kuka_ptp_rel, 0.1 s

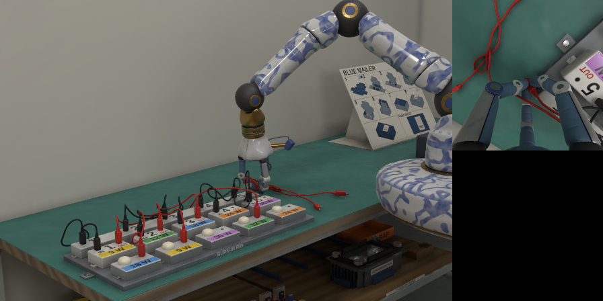R joints -11 51 37 93 -46 58 -31, 474 262 43, 4 -17 -98, -17 97 -18, 5, tips 0 -7 144, 11 6 146, -11 4 145. Torso joints 490. Base. Camera -797 1572 599, 71 -66 -24, -69 -73 -2

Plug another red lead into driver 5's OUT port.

PTP_REL {A1 5.12, A2 -1.52, A3 3.06, A4 3.56, A5 2.59, A6 -5.53, A7 -1.84}
GRIP(9.4)
